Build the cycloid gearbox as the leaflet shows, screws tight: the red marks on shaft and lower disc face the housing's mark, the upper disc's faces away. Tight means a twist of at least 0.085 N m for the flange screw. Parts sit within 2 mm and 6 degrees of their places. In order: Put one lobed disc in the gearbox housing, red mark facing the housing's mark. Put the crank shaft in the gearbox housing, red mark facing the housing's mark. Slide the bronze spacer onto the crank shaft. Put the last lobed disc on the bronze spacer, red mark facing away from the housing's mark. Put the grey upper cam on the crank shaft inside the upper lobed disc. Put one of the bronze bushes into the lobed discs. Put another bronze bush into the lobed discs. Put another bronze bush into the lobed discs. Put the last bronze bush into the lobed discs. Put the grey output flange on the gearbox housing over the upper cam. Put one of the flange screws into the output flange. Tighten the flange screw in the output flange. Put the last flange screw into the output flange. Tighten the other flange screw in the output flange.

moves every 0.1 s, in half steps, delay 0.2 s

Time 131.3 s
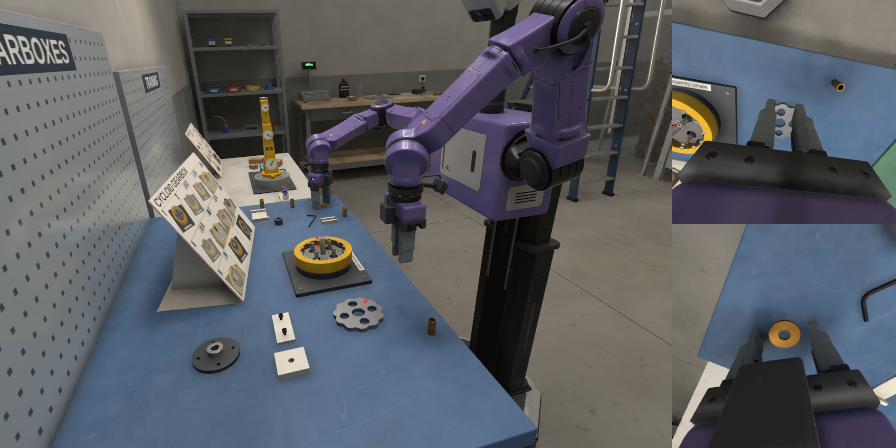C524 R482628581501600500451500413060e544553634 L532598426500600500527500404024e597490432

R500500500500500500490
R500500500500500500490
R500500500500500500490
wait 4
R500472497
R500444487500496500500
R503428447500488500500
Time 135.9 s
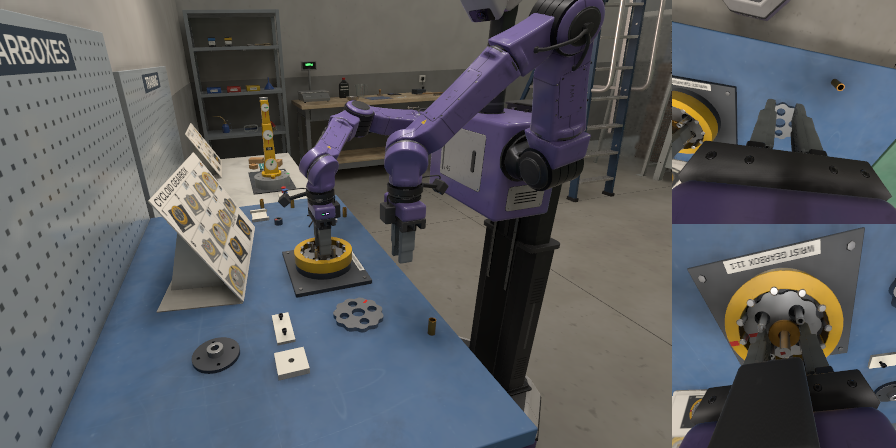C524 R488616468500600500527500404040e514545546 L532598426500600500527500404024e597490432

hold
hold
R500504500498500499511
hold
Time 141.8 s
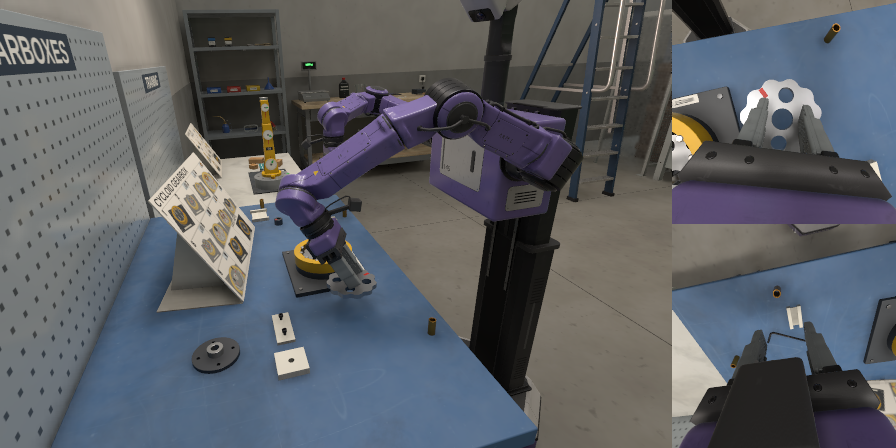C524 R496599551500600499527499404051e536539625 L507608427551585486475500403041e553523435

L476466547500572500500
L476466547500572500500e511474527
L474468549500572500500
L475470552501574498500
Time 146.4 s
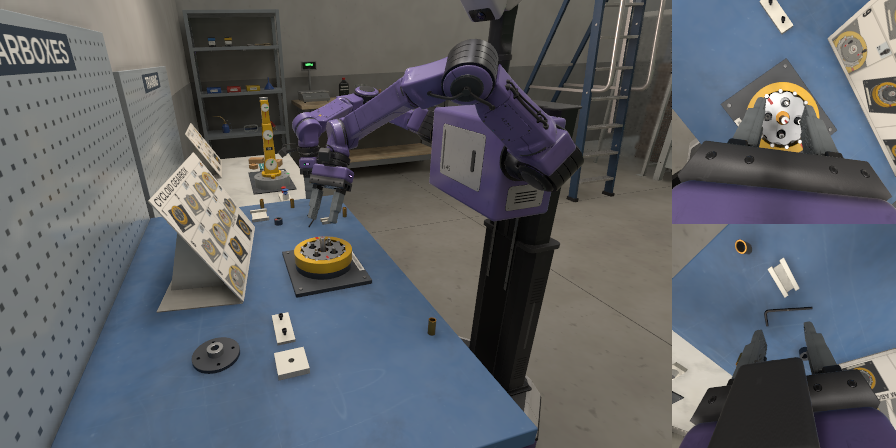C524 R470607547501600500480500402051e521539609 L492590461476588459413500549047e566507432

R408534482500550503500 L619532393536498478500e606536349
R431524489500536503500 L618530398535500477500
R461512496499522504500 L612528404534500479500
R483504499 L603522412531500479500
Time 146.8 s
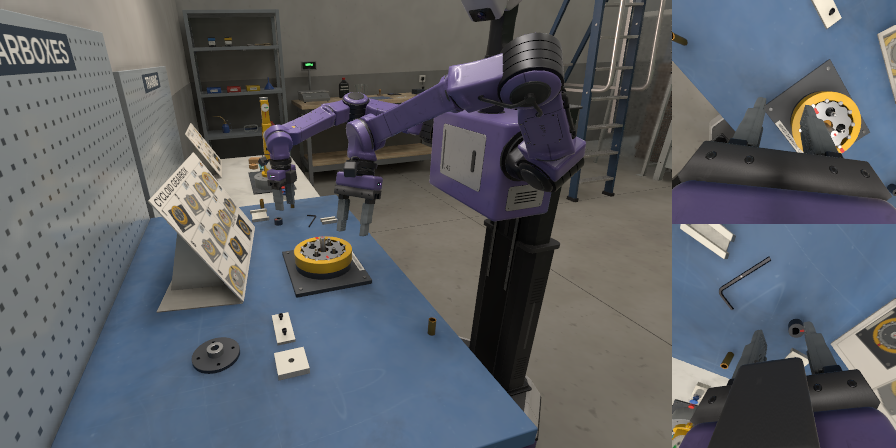C524 R451614543501600500447501415051e514544595 L511594442487597479413499549047e585512405

L586518429524500484500
L564510449519500487500
R499502502500500500500 L536506473
hold
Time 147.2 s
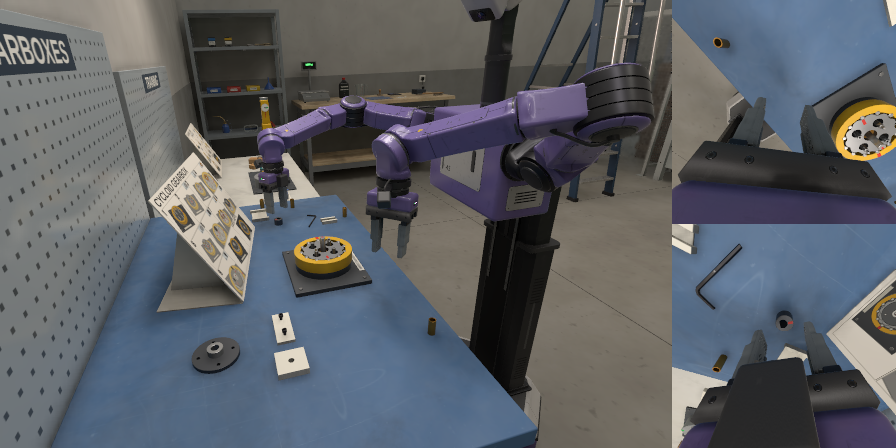C524 R448615543500600500441500419051e513545593 L529598427497600497413499549047e603522390

hold
L501502498
hold
R501502498
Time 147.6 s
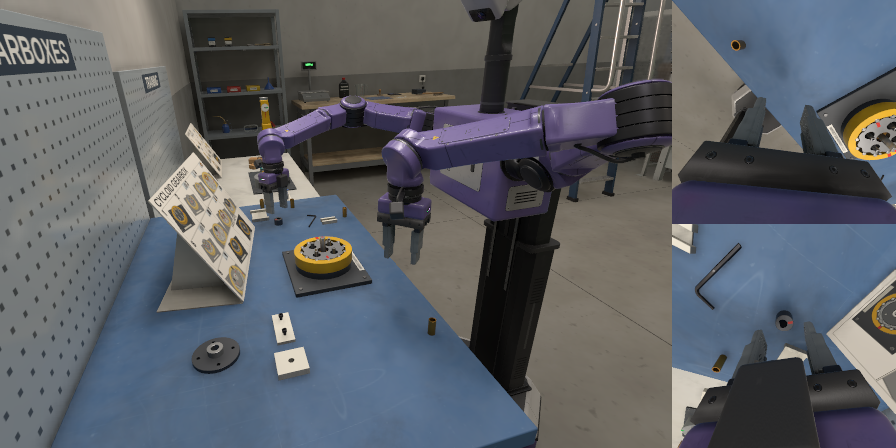C524 R447616543500600500441500419051e513545593 L531598425500600500413500549047e605524389

R501522498500498500500
R500544500
R500554500
R500546500500498500500
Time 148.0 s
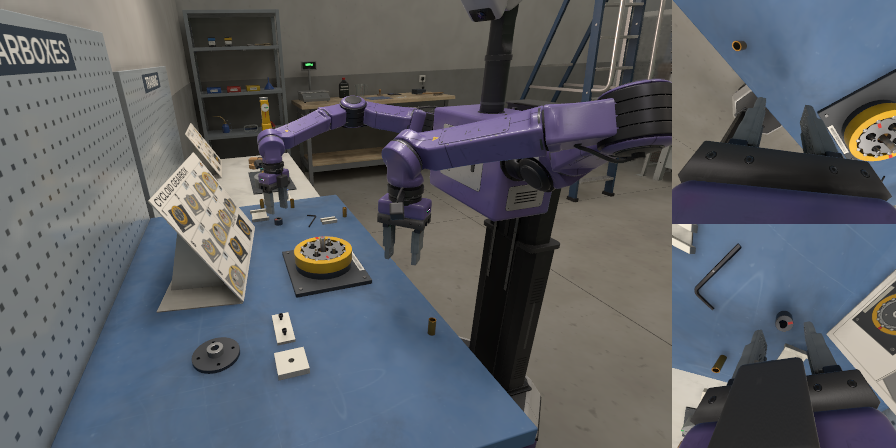C524 R448618543500600500442500419051e513547593 L532598425500600500413500549047e605524389

R501528498
hold
hold
hold
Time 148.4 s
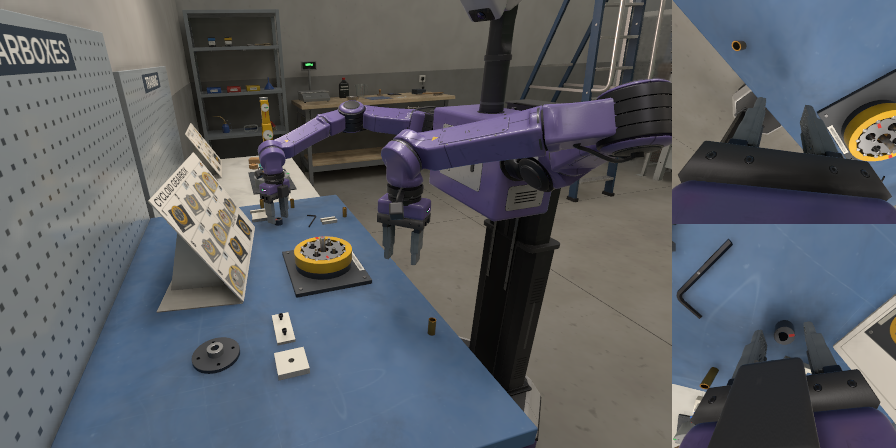C524 R448625543500600500443500418051e512549592 L532598425500600500413500549047e605524389

R499500502500500500460
R500500500500500500460
R500500500500500500469
hold
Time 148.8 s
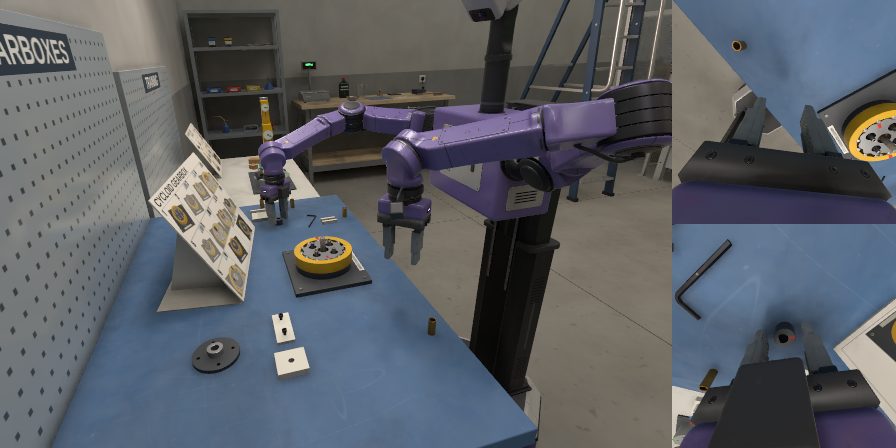C524 R447625543500600500443500418027e512549592 L532598425500600500413500549047e605524389

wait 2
R501470498
R506442490500496500500
R523424454500482500500
R547428417501468498500
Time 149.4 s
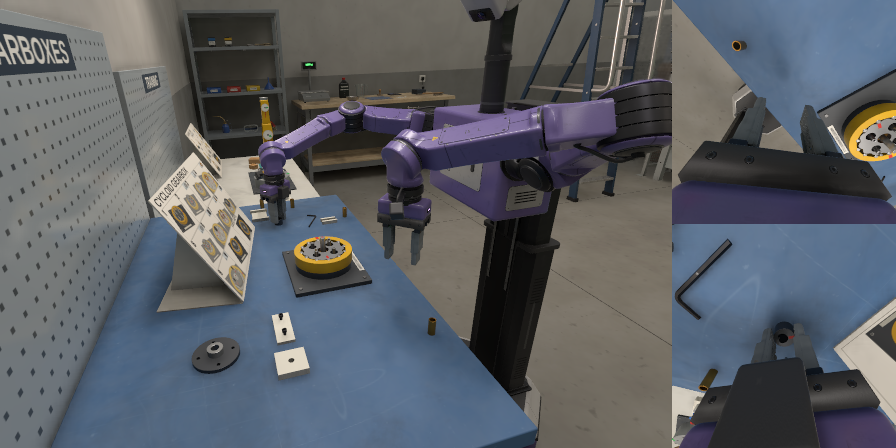C524 R448623543500600500443500418027e513547593 L531598425500600500413500549047e605524389

R565438382501458498500
R571444369500456500500
R574452363500454500500 L500500500
R572456365500454500500
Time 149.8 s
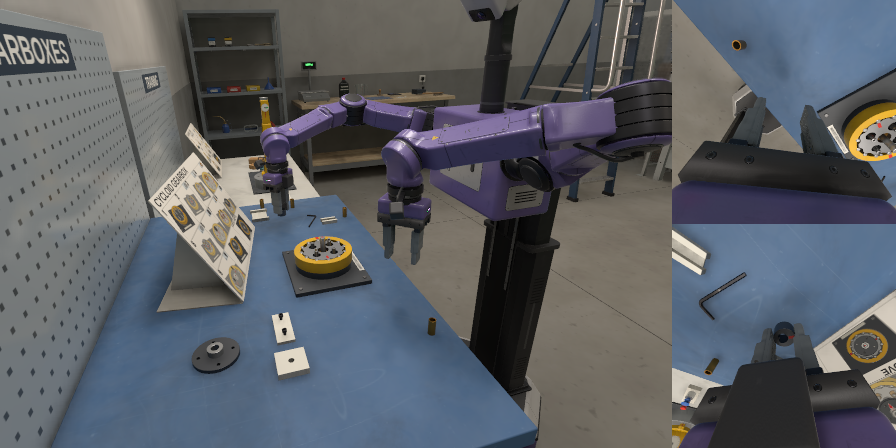C524 R456611528500600500459500409027e512541587 L532598425500600500413500549047e605524389

R575460364498454499500
R576464363498454499500
R576468360498454499500
R575474362500454500500
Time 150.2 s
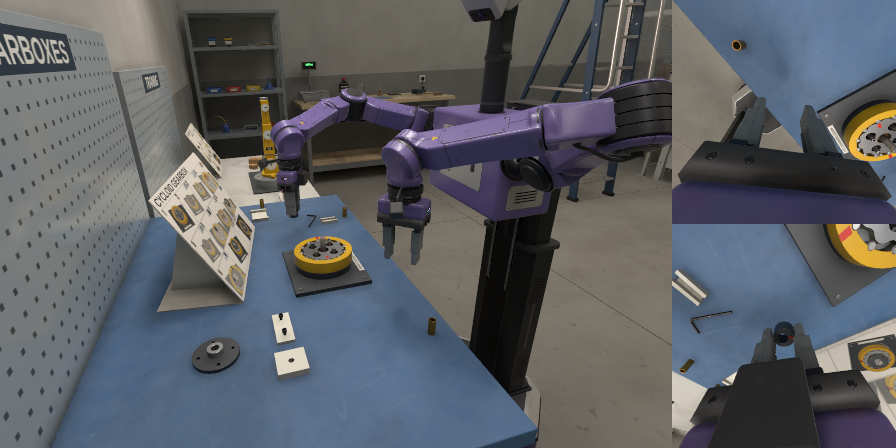C524 R469603504500600500486500401027e512537573 L532598425500600500413500549047e605524389

R572482368499456502500
R569490378499460502500
R554500402498468499500
R539504429498476499500
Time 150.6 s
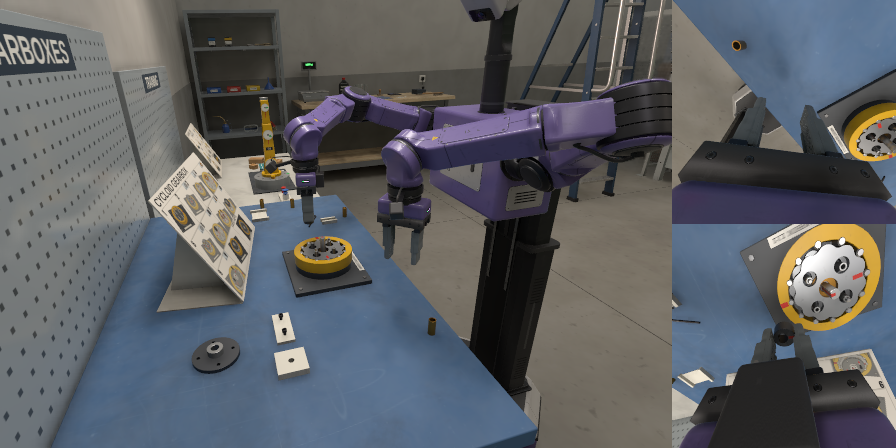C524 R482599480500600501514501401027e514535554 L532598425500600500413500549047e605524389

R519504461
R509502484499494502500
hold
hold
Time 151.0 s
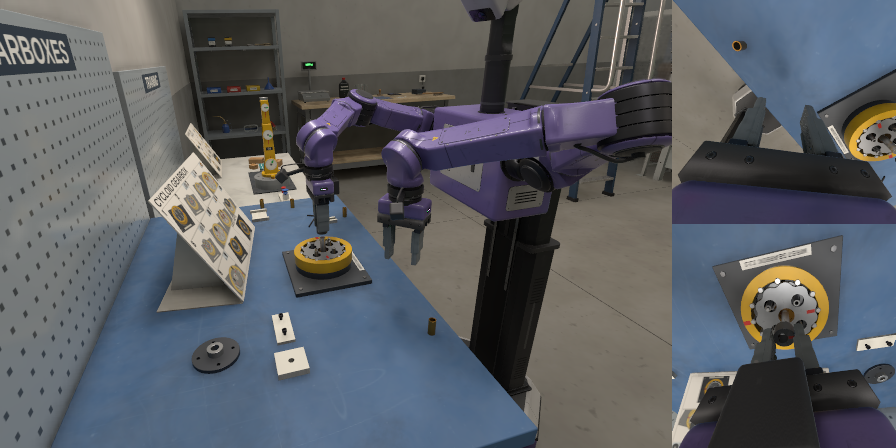C524 R489599467500600500528500404027e516537546 L532598425500600500413500549047e605524389

hold
R499508502
R497516503
R497520503
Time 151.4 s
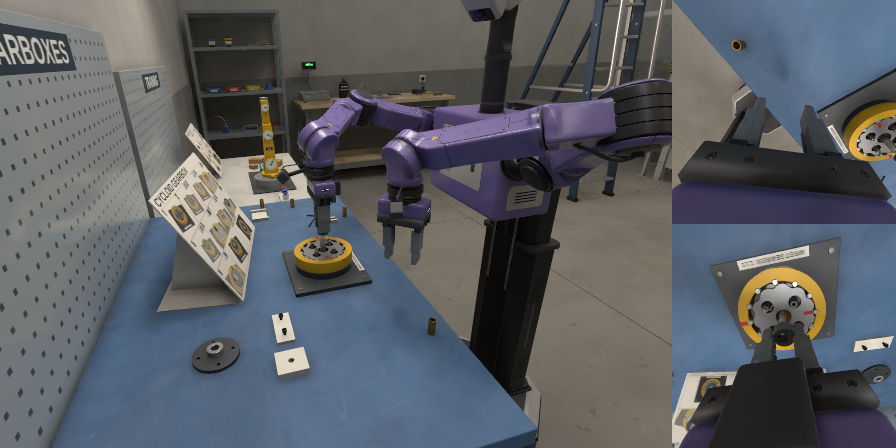C524 R489599467500600500528500404027e516537546 L532598425500600500413500549047e605524389

R499520502
R500524500
R500532500
R500540500
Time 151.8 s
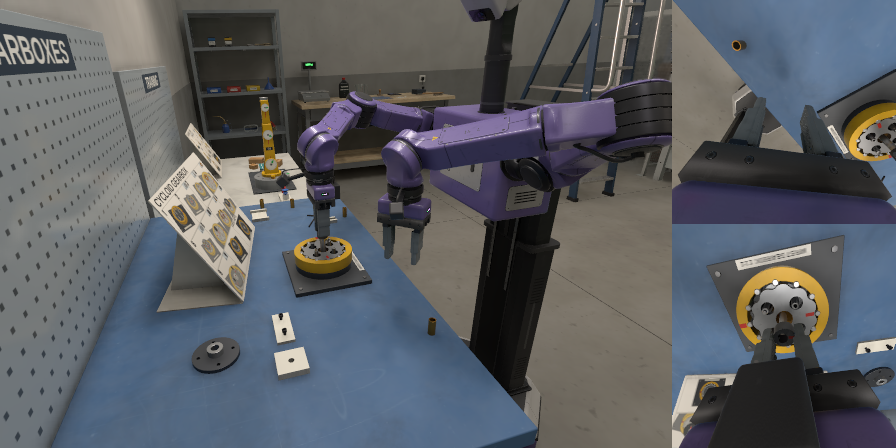C524 R488603468500600500528500404027e516539546 L532598425500600500413500549047e605524389

R499544502
R500540500
R500534500
R500520500
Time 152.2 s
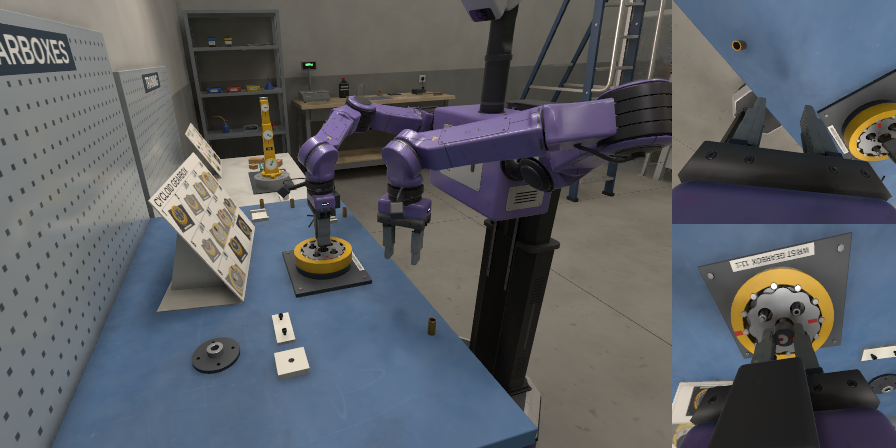C524 R488610467500600500528500404027e515542546 L532598425500600500413500549047e605524389

hold
hold
hold
R502500501500500500513
